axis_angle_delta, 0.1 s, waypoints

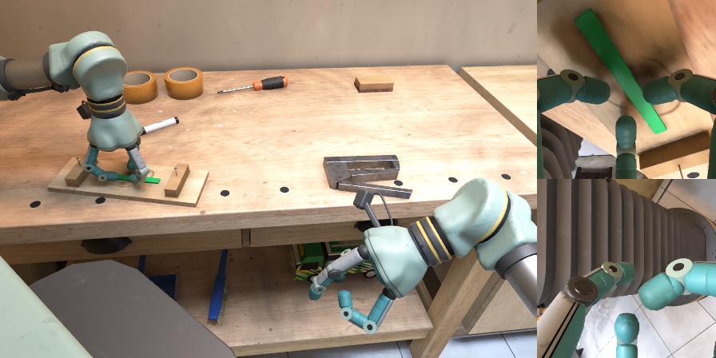R 383 -94 52, -58 58 -57, 40 -41 -82, 10, tips 0 0 147, 17 9 109, -17 10 108. L 382 355 24, 0 0 -100, 85 52 0, 30, tips 0 23 132, 20 -11 133, -20 -12 133. Camera 84 -230 527, 60 47 -64, 63 -78 2

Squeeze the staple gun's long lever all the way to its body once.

right position: 0.0 -0.1 0.0; rotation: 0.98 0.21 -0.01 0.1; gripper: 0.9; thumb: 0.0 0.0 0.0; index: 0.0 0.0 0.0; middle: 0.0 0.0 0.0
left position: 0.0 -0.1 5.0; gripper: 3.1; thumb: 0.0 0.0 0.1; index: 0.0 0.0 0.0; middle: -0.1 0.1 0.0
